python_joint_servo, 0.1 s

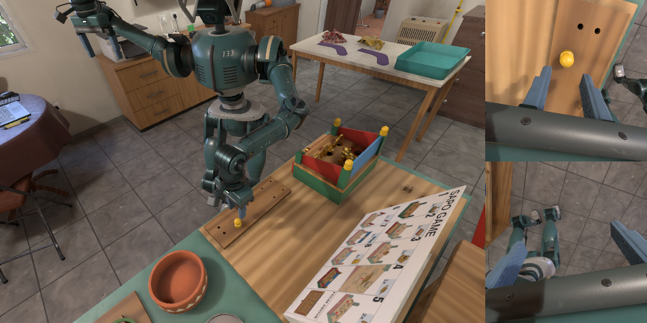R joints 162 57 -121 99 -49 115 -139, 328 -318 444, 0 0 -100, 0 -100 0, 110. L joints 78 26 -69 54 72 -96 -4, 611 235 105, 0 0 -100, -50 -87 0, 38. Torso joints 427. Base. Camera 1014 422 712, -69 -26 -68, -30 95 -7
right.servo_j([2.822, 0.996, -2.121, 1.729, -0.859, 2.013, -2.430])
right.gripper.move(0.110)
left.servo_j([1.361, 0.447, -1.211, 0.942, 1.256, -1.673, -0.078])
left.gripper.move(0.038)
torso.move(0.427)
base.move(0.000, 0.000, 0.000)

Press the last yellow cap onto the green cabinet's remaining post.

left.servo_j([1.363, 0.442, -1.212, 0.935, 1.256, -1.676, -0.078])
